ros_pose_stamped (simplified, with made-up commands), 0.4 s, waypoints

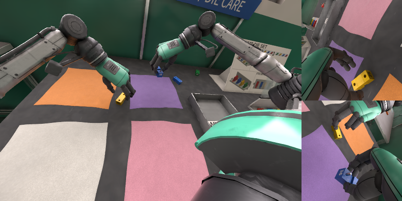R 491 -369 112, 25 -7 -96, 29 96 0, 18, tips 15 32 124, 23 65 125, 6 64 125, -10 43 56, -22 42 51. L 482 -173 49, 14 -21 -97, 82 58 0, 50, tips 15 -14 125, 24 -79 125, 7 -80 125, -10 -40 66, -21 -39 60. Base. Head -37 33. Camera 203 -55 343, 47 -51 -72, -58 -79 19
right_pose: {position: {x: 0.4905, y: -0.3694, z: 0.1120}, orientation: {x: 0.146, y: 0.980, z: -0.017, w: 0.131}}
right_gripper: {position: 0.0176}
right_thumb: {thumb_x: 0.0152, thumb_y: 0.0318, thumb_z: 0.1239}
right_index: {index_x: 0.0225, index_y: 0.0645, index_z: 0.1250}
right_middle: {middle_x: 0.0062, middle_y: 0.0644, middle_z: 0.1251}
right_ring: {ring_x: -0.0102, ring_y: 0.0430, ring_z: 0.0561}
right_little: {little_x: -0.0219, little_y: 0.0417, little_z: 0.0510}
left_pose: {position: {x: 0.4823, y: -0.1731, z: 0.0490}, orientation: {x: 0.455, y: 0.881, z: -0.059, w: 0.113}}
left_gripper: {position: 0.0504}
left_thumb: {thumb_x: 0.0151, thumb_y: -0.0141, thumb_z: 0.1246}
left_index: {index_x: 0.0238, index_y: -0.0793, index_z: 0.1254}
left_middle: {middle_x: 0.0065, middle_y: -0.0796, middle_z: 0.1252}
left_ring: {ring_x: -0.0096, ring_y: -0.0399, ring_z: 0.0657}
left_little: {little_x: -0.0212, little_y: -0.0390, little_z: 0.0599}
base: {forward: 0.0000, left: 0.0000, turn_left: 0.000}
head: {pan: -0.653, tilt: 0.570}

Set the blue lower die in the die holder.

right_pose: {position: {x: 0.4901, y: -0.3687, z: 0.1133}, orientation: {x: 0.146, y: 0.980, z: -0.017, w: 0.132}}
right_gripper: {position: 0.0030}
right_thumb: {thumb_x: 0.0192, thumb_y: 0.0668, thumb_z: 0.1069}
right_index: {index_x: 0.0207, index_y: 0.0450, index_z: 0.1176}
right_middle: {middle_x: 0.0053, middle_y: 0.0461, middle_z: 0.1167}
right_ring: {ring_x: -0.0106, ring_y: 0.0425, ring_z: 0.0557}
right_little: {little_x: -0.0215, little_y: 0.0416, little_z: 0.0509}
left_pose: {position: {x: 0.4833, y: -0.1776, z: 0.0427}, orientation: {x: 0.455, y: 0.881, z: -0.060, w: 0.116}}
left_gripper: {position: 0.0503}
left_thumb: {thumb_x: 0.0153, thumb_y: -0.0141, thumb_z: 0.1246}
left_index: {index_x: 0.0237, index_y: -0.0790, index_z: 0.1255}
left_middle: {middle_x: 0.0068, middle_y: -0.0792, middle_z: 0.1253}
left_ring: {ring_x: -0.0097, ring_y: -0.0400, ring_z: 0.0662}
left_little: {little_x: -0.0210, little_y: -0.0390, little_z: 0.0601}
base: {forward: -0.0001, left: 0.0000, turn_left: 0.000}
